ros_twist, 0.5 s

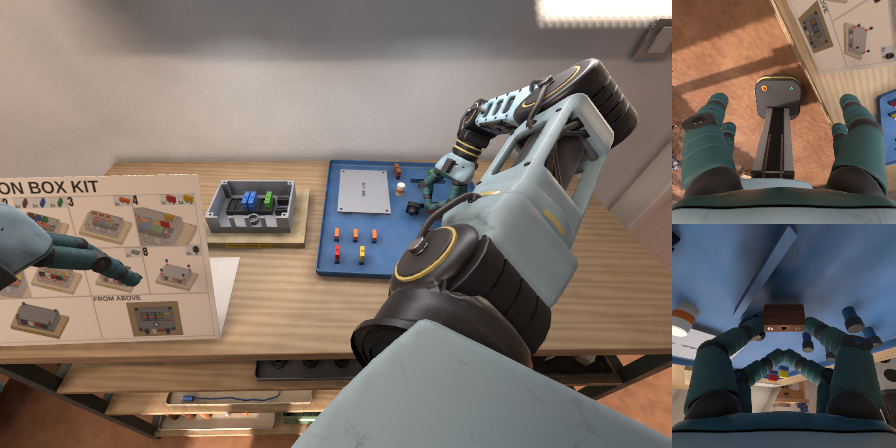R 169 -670 50, 17 40 -90, -92 39 0, 37, tips 19 -27 131, 19 27 131, -19 5 125, -19 -6 125. L 409 -53 266, 0 0 -100, 0 -100 0, 112, tips 19 66 131, 19 -66 131, -19 -66 131, -19 66 131. Base. Head -59 45. Camera 94 -73 543, 36 -60 -71, -86 -51 0

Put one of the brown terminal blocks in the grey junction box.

right_twist: {linear: {x: 0.001, y: 0.001, z: 0.135}, angular: {x: 0.00, y: 0.00, z: 0.00}}
right_gripper: {position: 0.022}
right_thumb: {thumb_x: -0.002, thumb_y: 0.013, thumb_z: -0.011}
right_index: {index_x: 0.000, index_y: -0.014, index_z: -0.020}
right_middle: {middle_x: 0.000, middle_y: -0.011, middle_z: -0.011}
right_ring: {ring_x: 0.000, ring_y: 0.013, ring_z: -0.011}
left_twist: {linear: {x: 0.000, y: 0.000, z: 0.000}, angular: {x: 0.00, y: 0.00, z: 0.00}}
left_gripper: {position: 0.112}
left_thumb: {thumb_x: 0.000, thumb_y: 0.000, thumb_z: 0.000}
left_index: {index_x: 0.000, index_y: 0.000, index_z: 0.000}
left_middle: {middle_x: 0.000, middle_y: 0.000, middle_z: 0.000}
left_ring: {ring_x: 0.000, ring_y: 0.000, ring_z: 0.000}
cmd_vel: {linear: {x: 0.000, y: 0.000}, angular: {z: 0.000}}
head: {pan: 0.00, tilt: 0.00}
